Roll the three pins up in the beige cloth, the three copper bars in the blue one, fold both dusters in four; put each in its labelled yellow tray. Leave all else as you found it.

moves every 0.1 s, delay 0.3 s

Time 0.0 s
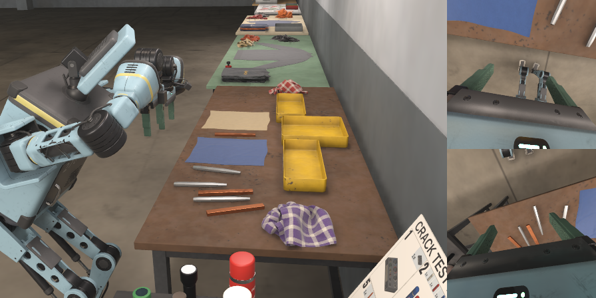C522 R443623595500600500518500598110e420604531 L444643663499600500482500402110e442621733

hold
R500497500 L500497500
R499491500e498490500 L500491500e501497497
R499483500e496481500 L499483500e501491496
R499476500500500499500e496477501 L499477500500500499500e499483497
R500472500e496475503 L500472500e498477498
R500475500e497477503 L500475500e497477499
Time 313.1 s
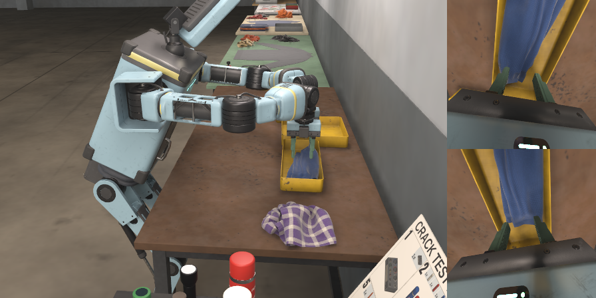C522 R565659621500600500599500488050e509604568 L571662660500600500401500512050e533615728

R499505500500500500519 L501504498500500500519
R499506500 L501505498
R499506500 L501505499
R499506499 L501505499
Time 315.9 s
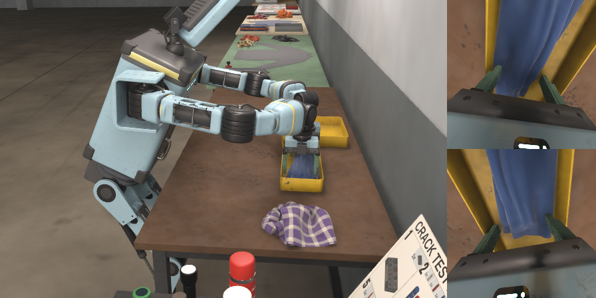C522 R564674620500600500599500488095e509611567 L572676658500600501401500512080e532621724

L500500500500500501500
hold
hold
hold
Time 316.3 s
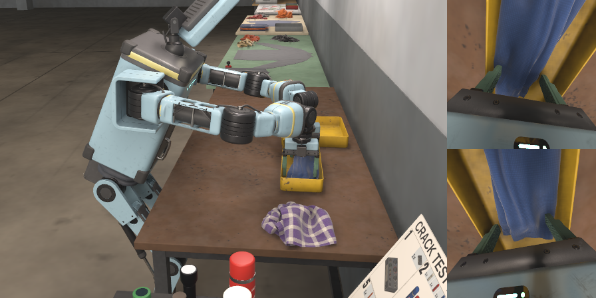C522 R564676620500600500599500488094e509612567 L572676658502600500401501512080e532621724

hold
R501500499500500500497 L499498500500500501500
R501501499500500500496 L499496501
R501501500 L500494500
R502501500500500500496 L501494500500500501495
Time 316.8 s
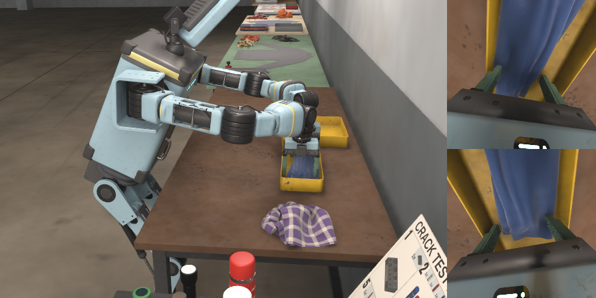C522 R564676620500600500599500488095e509612567 L572676658501600500401501512080e532621724

R503501500 L501494500
R504501499500500500490 L501495500500500500481
R505501499500500500490 L502496500
R505500499500500500494 L503497500500500500479
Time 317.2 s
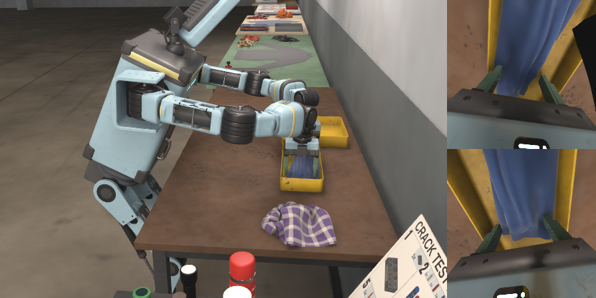C522 R564676620500600500599500488087e509612568 L572674658500600500401500512075e532620724

R506500500 L504498500
R507500500500500500493 L504499499500500500483
R507500499 L504500499
R505500499 L503500500
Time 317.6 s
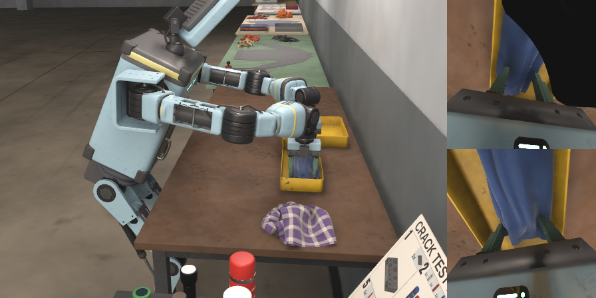C522 R566676619500600500599500488071e509612569 L573672658499600500401499512042e532619724

R503500499 L502499500
R502500500
hold
hold
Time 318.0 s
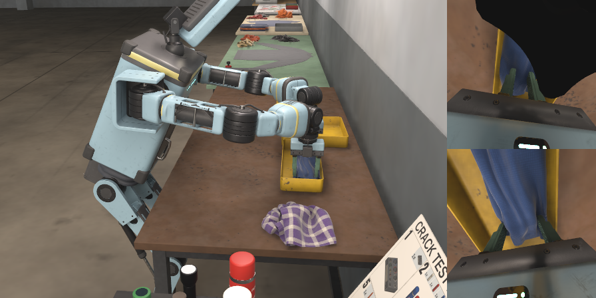C522 R569676619499600500599501488064e510612570 L574672658499600500401499512025e532619722

hold
hold
R500501500500500500509
hold
hold
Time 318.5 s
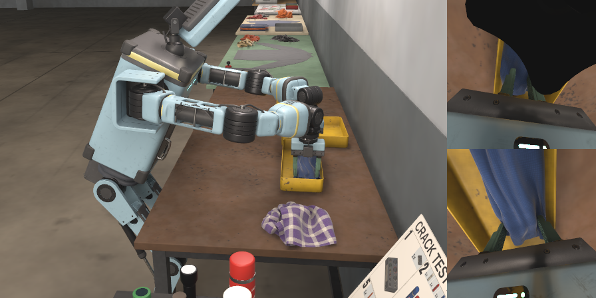C522 R569676619499600500599501488064e510612571 L575671658500600500401499512025e532618722

hold
R500499500
R500496500
R501495500
R501496500
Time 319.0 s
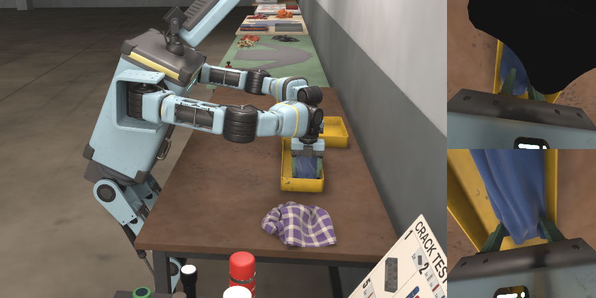C522 R569676619500600500599500488073e510612571 L575671658500600500401499512025e532618722

hold
hold
R500500500
R500499500
